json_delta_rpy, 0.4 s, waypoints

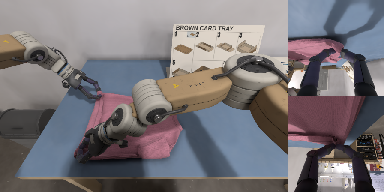R 280 205 835, 0 72 -70, -100 0 0, 0, tips 0 -9 143, 0 7 143. L 531 208 836, 0 -61 -79, 100 -1 0, 0, tips 0 9 144, 0 -6 143. Base. Head 0 45. Camera 118 2 1244, 70 0 -71, 0 -100 0

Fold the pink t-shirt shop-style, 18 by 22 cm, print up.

{"right": {"position": {"x": 0.0, "y": 5.6, "z": -9.1}, "thumb": {"thumb_x": 0.0, "thumb_y": 25.1, "thumb_z": -15.2}, "index": {"index_x": 0.0, "index_y": -34.7, "index_z": -24.0}}, "left": {"position": {"x": 0.4, "y": 5.7, "z": -8.9}, "rotation": {"roll": 0.0, "pitch": 0.0, "yaw": 0.1}, "thumb": {"thumb_x": 0.0, "thumb_y": -25.8, "thumb_z": -15.7}, "index": {"index_x": 0.0, "index_y": 34.1, "index_z": -23.8}}, "base": {"forward": 0.0, "left": 0.1, "turn_left": 0.0}}
